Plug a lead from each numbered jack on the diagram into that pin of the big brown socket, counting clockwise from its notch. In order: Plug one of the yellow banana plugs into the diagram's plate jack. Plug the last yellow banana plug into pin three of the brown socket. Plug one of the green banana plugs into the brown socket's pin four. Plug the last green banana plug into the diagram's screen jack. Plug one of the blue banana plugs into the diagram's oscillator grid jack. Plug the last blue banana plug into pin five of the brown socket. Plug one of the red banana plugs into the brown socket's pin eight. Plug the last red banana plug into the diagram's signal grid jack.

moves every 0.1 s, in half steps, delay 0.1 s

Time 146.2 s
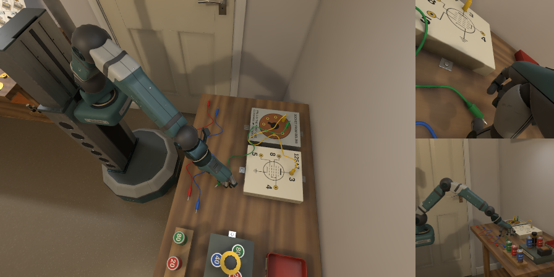C559 R505685318502600497580497440029t516516607i516576607m507543574e420585379

R500514500t500505499i500495500
R500512500t500504500i500495500
R500512500i500495500
R500512500i500495500
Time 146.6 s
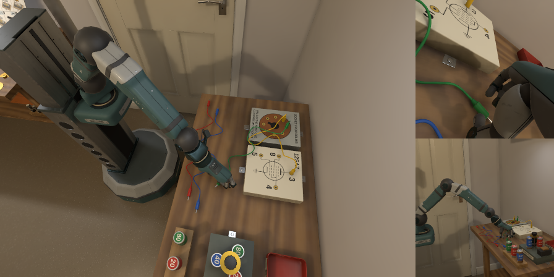C559 R505688318502600497580497440020t516522606i517570607m507543574e421586379

R500512500t500501500i500495500
R500512500t501503500i501495500
R500512500t501504500i501495500
R500510500t501504500i501495500
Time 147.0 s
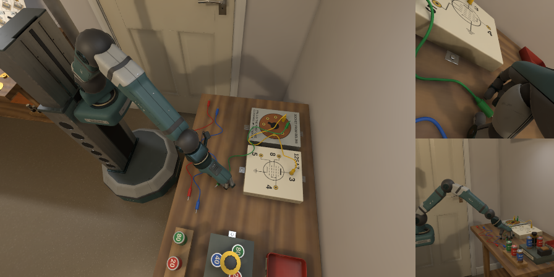C559 R505690318502600497580497440014t517524606i518564607m507543574e422587378

Rt500504500i500495500
Rt500504500i500495500
Rt500504500i500495500
R500498500t500504500i500495500
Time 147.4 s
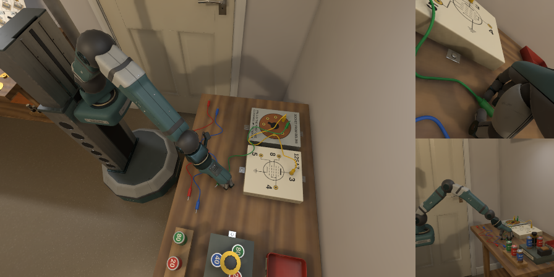C559 R505691318502600497580497440006t517529606i518558608m507543574e422587378

Rt500504500i500495500
Rt500501500i500499500
Rt501507496i501493495m500500498
Rt502514492i503487490m500500497
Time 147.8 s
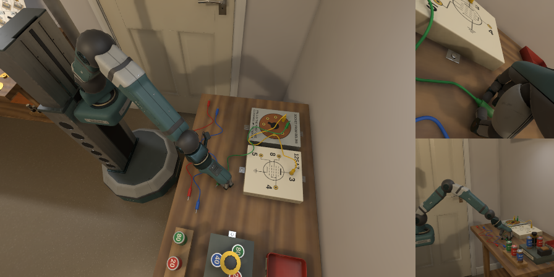C559 R505691318502600497580497440003t517532607i519556608m507543574e422587378

Rt503519488i504482486m500500497
Rt502517490i504483488m500500497
Rt502518490i504481487m500500497
Rt502517491m500500497
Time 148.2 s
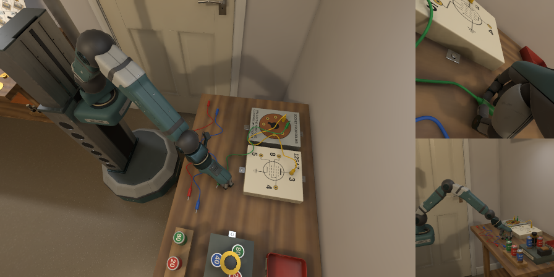C559 R505691318502600497580497440000t518536604i519555607m507543570e422587378

R500498500m500500497
R500488500
R500476500i504480486m500500497
R504460498503504496500
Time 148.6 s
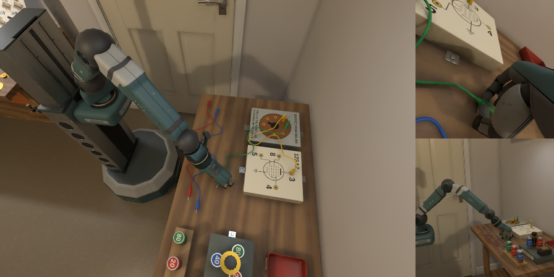C559 R505689318502600497580497440000t517536605i519555608m507543567e422587378

R509450495504510491500m500500497
R519442492506516486500
R527440488509522479500
R535440486510524476500m500501499
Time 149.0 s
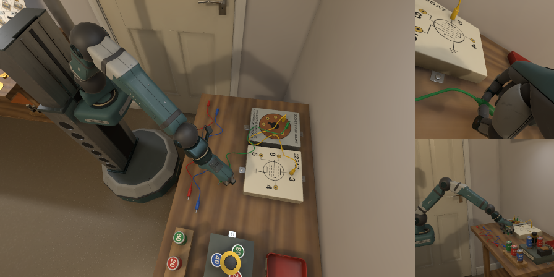C559 R508678317510600500574493433000t517536605i519555608m507543564e419584380

R537442485512524476500
R539446484512524476500
R542448485512522476500
R543450484512522476500
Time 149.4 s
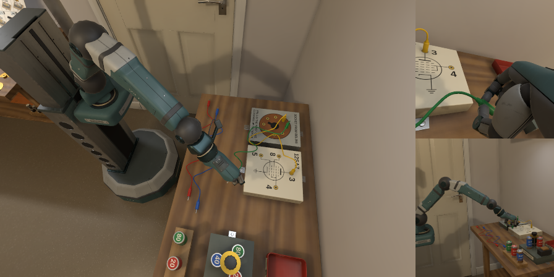C559 R517666314528596505559487420000t517536605i519555608m507544563e419583381

R547452482514522475500
R550454480513520473500
R553460481513520473500
R555468480514518472500
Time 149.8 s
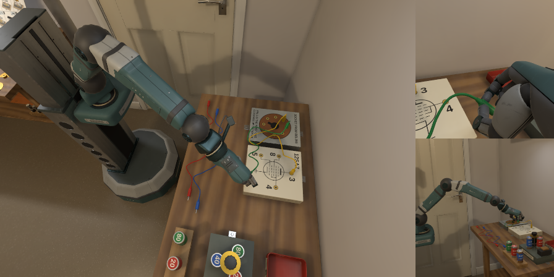C559 R528655310546588508543486411000t517536605i519555608m507544563e421585380

R558474478514518472500
R562490476515518474500
R560510477515516474500
R553534481514516472500t504517491i504480484
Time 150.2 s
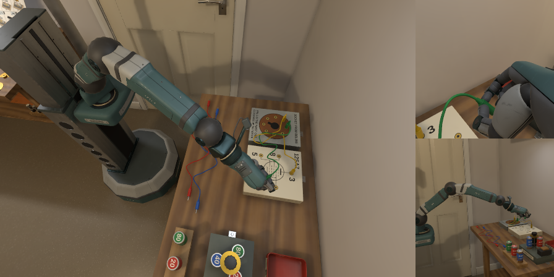C559 R542651305564576511528490405000t517536605i519555608m507544563e427592377

R542552485516516471500
R530564488516516471500
R520568491517514473500
R511560494515512476500
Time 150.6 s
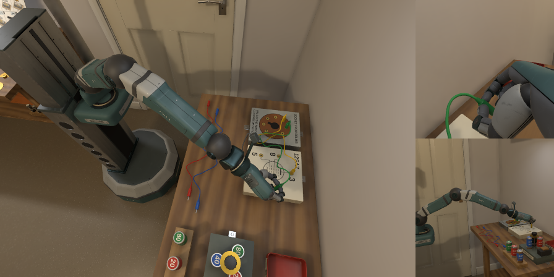C559 R551664302581558511514499401000t517536605i519555608m507544563e435605372

R507546496510510481500
R504526498506506490500
hold
hold
